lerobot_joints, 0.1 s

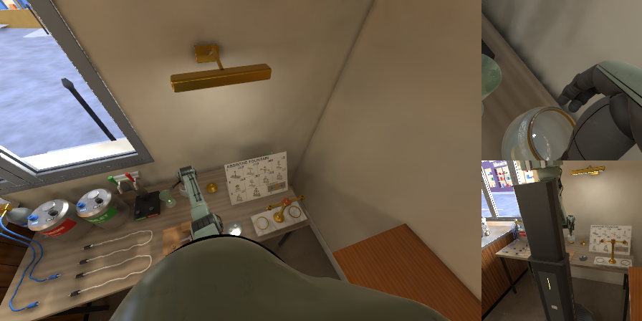R joints -9 29 56 8 -49 -13, 747 147 146, 0 0 -100, 95 33 0, 92, tips 19 1 149, 30 112 150, 8 112 150, -13 48 80. Torso joints 826. Base. Head -18 50. Camera 103 -24 1042, 61 -20 -77, -31 -95 0
{"j1.pos": -9.1, "j2.pos": 28.8, "j3.pos": 56.2, "j4.pos": 8.0, "j5.pos": -48.7, "j6.pos": -13.3, "grip.pos": 80, "thumb_x.pos": 19.5, "thumb_y.pos": 0.9, "thumb_z.pos": 148.6, "index_x.pos": 30.4, "index_y.pos": 112.1, "index_z.pos": 150.1, "middle_x.pos": 8.2, "middle_y.pos": 112.2, "middle_z.pos": 149.7, "ring_x.pos": -13.4, "ring_y.pos": 48.4, "ring_z.pos": 79.5, "t1.pos": 826.4, "forward.pos": 0.0, "left.pos": 0.0, "turn_left.pos": 0.0, "pan.pos": -18.1, "tilt.pos": 50.0}

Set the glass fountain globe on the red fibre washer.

{"j1.pos": -9.1, "j2.pos": 28.9, "j3.pos": 55.3, "j4.pos": 8.1, "j5.pos": -47.8, "j6.pos": -13.4, "grip.pos": 82, "thumb_x.pos": 19.6, "thumb_y.pos": -0.3, "thumb_z.pos": 148.3, "index_x.pos": 30.3, "index_y.pos": 113.2, "index_z.pos": 150.0, "middle_x.pos": 8.2, "middle_y.pos": 113.4, "middle_z.pos": 149.7, "ring_x.pos": -13.4, "ring_y.pos": 48.5, "ring_z.pos": 79.9, "t1.pos": 826.4, "forward.pos": 0.2, "left.pos": 0.0, "turn_left.pos": 0.0, "pan.pos": -18.1, "tilt.pos": 50.1}
